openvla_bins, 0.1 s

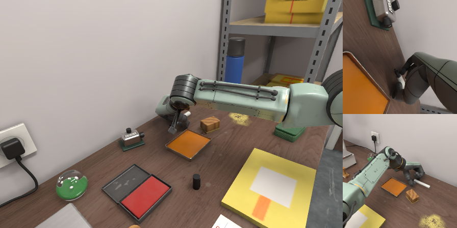R 23 32 753, 40 48 78, -77 -29 57, 15, tips 22 32 128, 23 80 130, 8 52 89, -13 49 80. Camera 1204, -4 -87 -49

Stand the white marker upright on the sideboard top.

128 128 128 128 128 128 33 128 128 128 128 128 128 128 128 128 128 128 128
